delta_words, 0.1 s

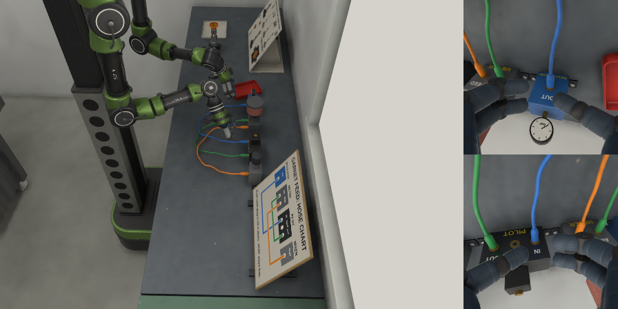R 16 1131 1117, 42 89 16, -7 -15 99, 24, tips 0 -21 129, 12 20 130, -12 20 131. L 21 1131 1362, 40 88 -24, 14 20 97, 24, tips 0 21 129, 12 -20 131, -12 -20 130. Base. Camera 1236, 1 75 66, 100 -1 0

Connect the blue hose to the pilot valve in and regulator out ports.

R left 19 up 25 near 4 tipnear 2 cw 1 tipright 7t500500500i500501500m500500500 L left 18 up 25 away 5 tipaway 4 ccw 2 tipright 7 close 1t500500501i500500500m500500500 B500500500
